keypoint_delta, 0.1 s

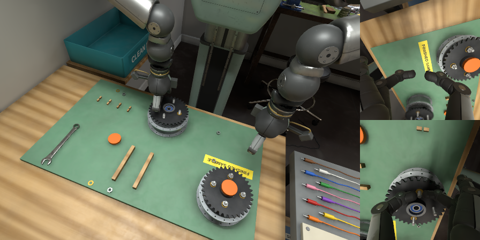R -23 542 526, 1 100 1, 14 -1 99, 9, tips 0 -15 129, 23 82 143, 0 12 131, -23 86 142. L 272 481 334, 0 100 0, -62 1 -79, 16, tips 0 18 129, 23 -102 129, 0 -16 131, -23 -102 130. Base. Camera 626, 8 76 65, 99 -10 0

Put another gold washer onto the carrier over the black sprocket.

R500499500502499509500499491t500502499i500500500m500497498r500503498 L500500500497500497503500504t500500500i500500500m500501500r500500500 B500500500
